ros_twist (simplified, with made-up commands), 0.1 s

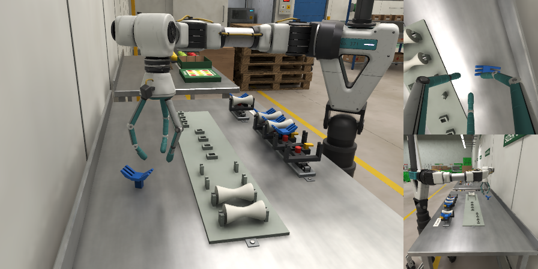R 670 -373 94, 7 2 -100, -21 -98 -4, 58, tips 0 -35 199, 30 18 199, -31 18 199. Base. Camera 1272 65 438, -82 -43 -37, -47 88 2

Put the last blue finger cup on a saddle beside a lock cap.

twist: {linear: {x: 0.078, y: -0.068, z: -0.031}, angular: {x: 0.02, y: 0.00, z: -0.10}}
gripper: {position: 0.059}
thumb: {thumb_x: 0.000, thumb_y: 0.000, thumb_z: 0.000}
index: {index_x: 0.000, index_y: 0.000, index_z: 0.000}
middle: {middle_x: 0.000, middle_y: 0.000, middle_z: 0.000}
cmd_vel: {linear: {x: 0.000, y: 0.000}, angular: {z: 0.00}}
